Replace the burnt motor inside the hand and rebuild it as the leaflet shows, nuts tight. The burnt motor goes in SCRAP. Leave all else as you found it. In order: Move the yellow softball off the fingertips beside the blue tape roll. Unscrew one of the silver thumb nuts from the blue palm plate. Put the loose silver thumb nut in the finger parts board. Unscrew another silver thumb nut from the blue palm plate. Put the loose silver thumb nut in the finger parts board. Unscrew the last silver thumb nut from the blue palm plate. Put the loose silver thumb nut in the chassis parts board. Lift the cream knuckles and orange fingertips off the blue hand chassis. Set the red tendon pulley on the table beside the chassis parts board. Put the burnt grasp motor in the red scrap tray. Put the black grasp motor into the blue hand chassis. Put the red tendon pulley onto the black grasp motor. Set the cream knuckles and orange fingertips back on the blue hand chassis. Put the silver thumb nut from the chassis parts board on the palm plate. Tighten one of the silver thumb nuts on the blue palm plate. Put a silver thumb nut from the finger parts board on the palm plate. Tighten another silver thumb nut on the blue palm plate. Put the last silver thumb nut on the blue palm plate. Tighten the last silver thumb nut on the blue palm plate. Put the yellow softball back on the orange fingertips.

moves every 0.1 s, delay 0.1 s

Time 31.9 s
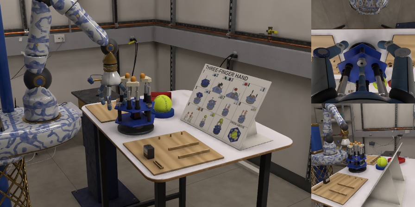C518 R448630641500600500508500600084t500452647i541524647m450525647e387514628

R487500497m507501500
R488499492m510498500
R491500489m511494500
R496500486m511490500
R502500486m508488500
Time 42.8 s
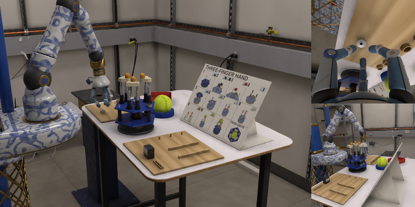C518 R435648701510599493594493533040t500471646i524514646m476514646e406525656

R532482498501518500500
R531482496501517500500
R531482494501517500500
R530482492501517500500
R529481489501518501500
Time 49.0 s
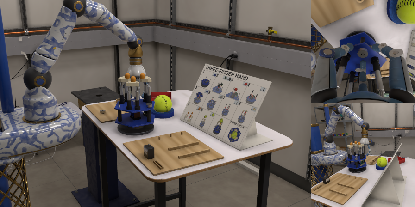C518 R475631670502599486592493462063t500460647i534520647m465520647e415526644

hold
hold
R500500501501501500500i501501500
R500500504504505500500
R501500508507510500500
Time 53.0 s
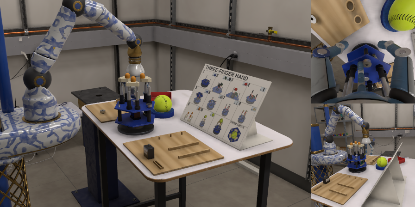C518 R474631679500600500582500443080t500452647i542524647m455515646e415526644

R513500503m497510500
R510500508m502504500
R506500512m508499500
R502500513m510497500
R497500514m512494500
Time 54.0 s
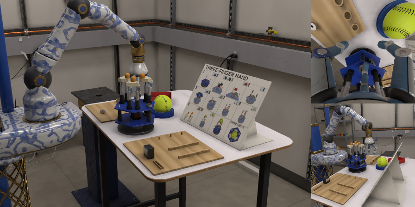C518 R475631686500600500583500444074t500452647i542524647m469524646e416527646

R492501487m491497501
R498500485m491502501
R503500486m491505501
R508500489m490506501
R512500492m492508501
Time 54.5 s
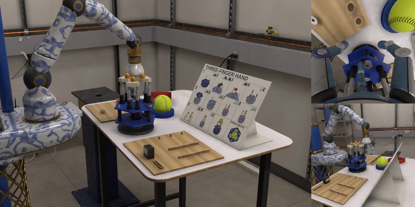C518 R473631680500600500582500443077t500452647i542524647m459514646e415525644

R513500497m496509501
R513500503m500509500
R510500509m504506500
R507500512m507503500
R504500509m511501500
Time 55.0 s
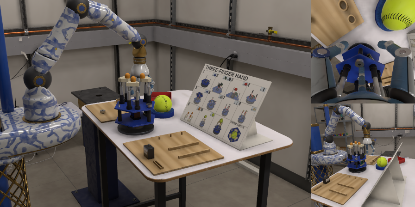C518 R479631680500600500582500443087t500452647i542524647m447527646e419528645

Rm514499500
Rm513496500
Rm509495500
Rm506496500
Rm503497500
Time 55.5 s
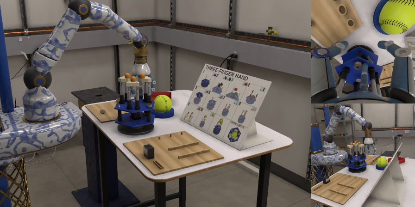C518 R480631682500600500582500443078t500452647i542524647m463527646e419528646

R499500503
R497500508m499498500
R494500510500501500500m498498500
R490500508m497498500
R487500504m495497500
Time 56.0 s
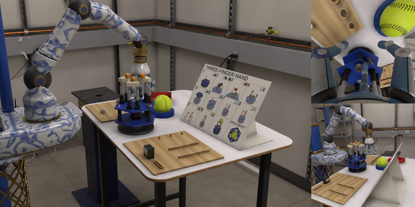C518 R479631685500600500582500443077t500452647i542524647m466528646e418528647

R486500499m493496501
R487500493m490496501
R490501488m487497501
R495501485m484499501
R501501484m482503501
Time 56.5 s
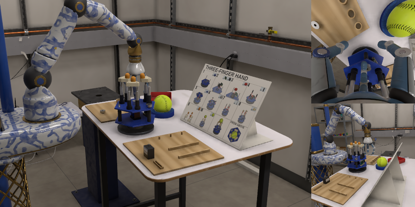C518 R473630684500600500582500443073t500452647i542524647m466518645e414525645

R506501485m485506501
R510500489m489505500
R512500495m499505500
R512500501m507503500
R511500506m509502500
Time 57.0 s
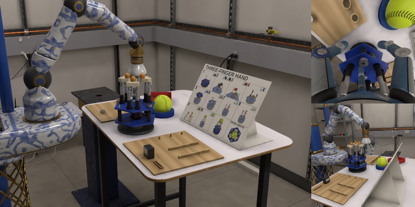C518 R477631678500600500582500442085t500452647i542524647m449523646e417527644

R508500510m509499500
R504500513m510497500
R500500515m511495500
R494500514m511492500
R489500510m509491500
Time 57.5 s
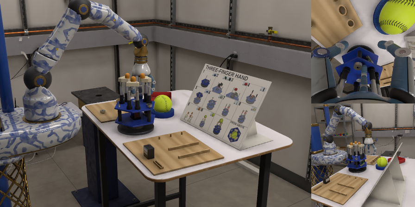C518 R480631684500600500582500443082t500452647i542524647m458530646e419529647

R486500505m505492500
R485500499m499491500
R487500494m494493501
R490501489m491497501
R495501486m488500501
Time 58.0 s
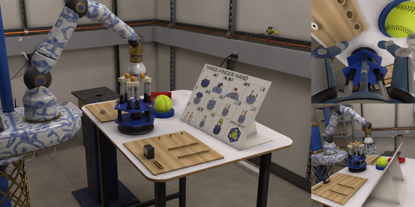C518 R474630685500600500582500443071t500452647i542524647m469518645e415526646

R500501485m487504501
R505501486m486507501
R510501489m487508501
R513500494m492508501
R513500500m497507501
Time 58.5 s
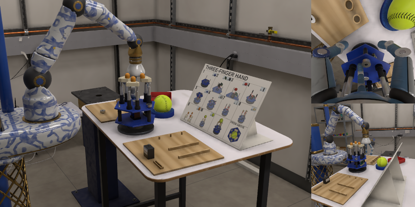C518 R475631678500600500582500442082t500452647i542524647m451519646e416526644

R511500506m502505500
R508499510m505503500
R504500512m508502500
R500500514m512500500
R494500514m513496500
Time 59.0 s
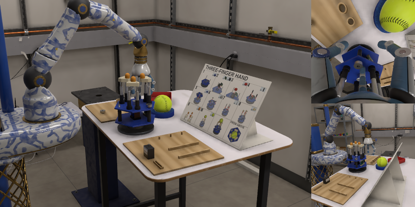C518 R480631682500600500582500443087t500452647i542524647m449531646e419529647

R489500511m511493500
R486500504m507494500
R486500498m502495500
R487500493m497496501
R490501489m492498501
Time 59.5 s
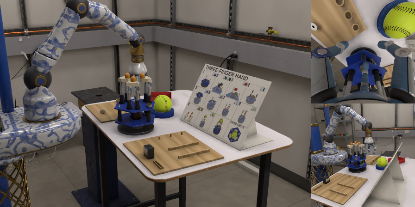C518 R475630686500600500582500443073t500452647i542524647m470525645e415526647

R495501486m489500501
R501501484m486502501
R506501484m486507501
R510501483m490507501
R508500486499503501500m495505501
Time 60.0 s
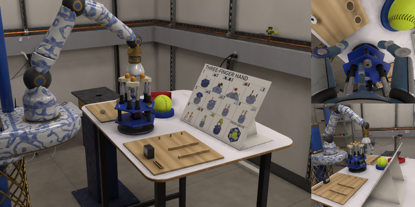C518 R474630678500600500582500442081t500452647i542524647m455521646e415525643

R503500489496510501500m501503500
R500499491495515501500m505501500
R500499492494517502500m506500500
R500499492494517502500
R500500492493516501500e504504503
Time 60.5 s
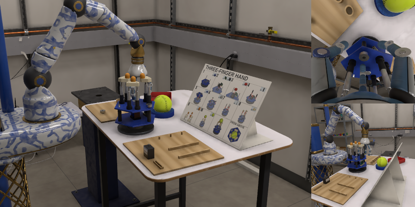C518 R476630672496600493566497425080t500452647i542524647m457524647e416526646

R499499494495512500500e503503502
R500499497498506500500
R500500500
hold
hold
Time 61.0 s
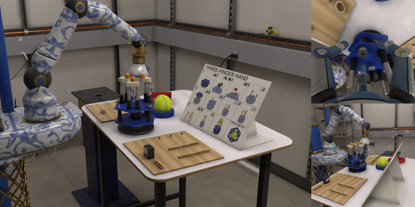C518 R475630670494599488554493416080t500452647i542524647m458524647e417527646

R500500503502492500500
R500500506505485499500
R500501507506484499500
R500500507506484499500
R501500507506483498500
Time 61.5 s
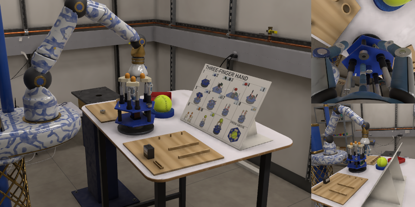C518 R476630673497600494570497429080t500452647i542524647m458524647e416526644

R502501507506484498500
R507500509504491499500
R513500512
R512500515
R506500516
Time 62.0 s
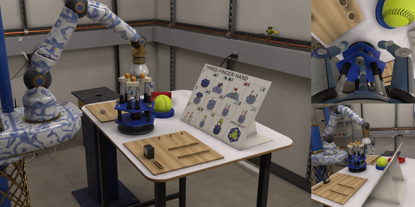C518 R480631679500600500582500443080t500452647i542524647m458525647e419528644

R499500515
R494500514
R490500510500500500500m500497499
R488500507m499495499
R486500501m497496500
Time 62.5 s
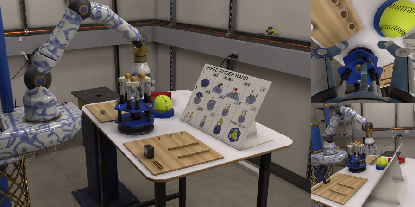C518 R478630686500600500582500443078t500452647i542524647m463526646e418528647

R486500495m494497501
R489501490m491499501
R493501487m490502501
R499501485m491505501
R503500485m492505501
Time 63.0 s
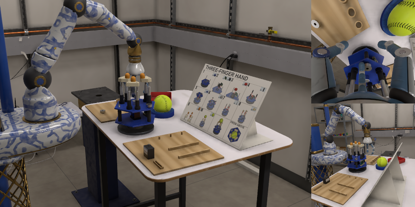C518 R473630683500600500582500443078t500452647i542524647m458518646e414525645

R508500489m496504500
R511500493m499503500
R512500498m502502500
R512500503m504502500
R510500508m506501500
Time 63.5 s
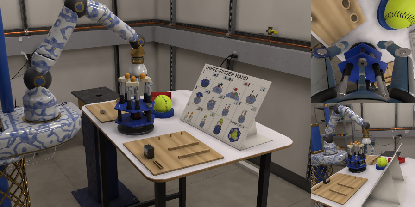C518 R478630679500600500582500443084t500452647i542524647m451524647e418527644

R506500512m508500500
R501500514m508498500
R496500513m507496500
R491500510m504495500
R488500507m502496500
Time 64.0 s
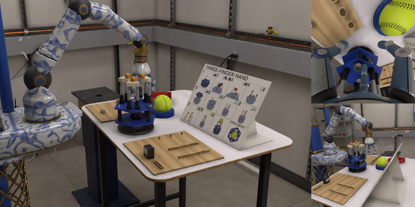C518 R479630685500600500582500443079t500452647i542524647m462528646e419529647

R486500501m499497500
R487500496m495498501
R489501491m492499501
R492501487m489500501
R495501482m488503501
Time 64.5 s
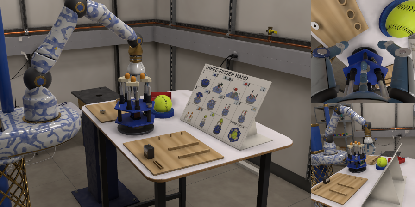C518 R473630684500600500582500443073t500452647i542524647m466518646e414526646

R497501480500501500500m489507501
R501500483498507501500m493506500
R503499487495513502500m500503500
R505499489494516502500m503501500
R506499489494517502500m504500500
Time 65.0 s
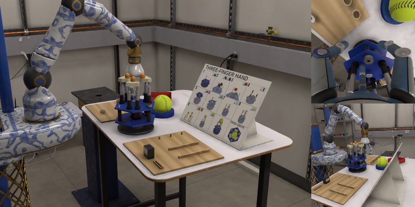C518 R473630675498600495574498432082t500452647i542524647m454524647e414525645

R506499489494517501500
R506500490494515501500m502500500
R504500493496509501500
hold
hold
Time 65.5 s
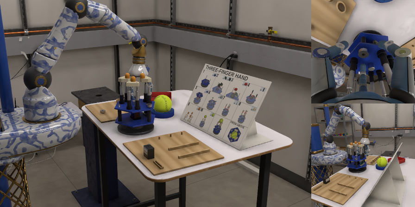C518 R476630670493599488555493417080t500452647i542524647m458524647e417527647

hold
Rt500503500i498499500m502498500
Rt500508500i493496500m507496500
Rt500512500i490494500m510494500
Rt500512500i490494500m511494500
Rt500512500i490494500m511494500
